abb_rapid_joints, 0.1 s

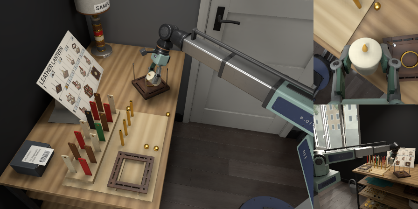R joints 34 92 173 173 26 -91 -70, 775 -373 178, 26 36 -90, 61 -78 -13, 46. Torso joints 626. Base. Camera 604 458 917, 12 -66 -74, -98 -19 1
MoveAbsJ [34.3,91.8,173.0,173.0,26.4,-90.7,-69.9], vmax, fine, tool0;
g_MoveTo 45.6;
Set_torso [626.3];
Set_base [0.0,0.0,0.0];

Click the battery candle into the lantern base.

MoveAbsJ [39.1,89.9,185.2,185.2,38.3,-88.1,-79.3], vmax, fine, tool0;
g_MoveTo 35.0;
Set_base [-0.2,0.0,0.0];
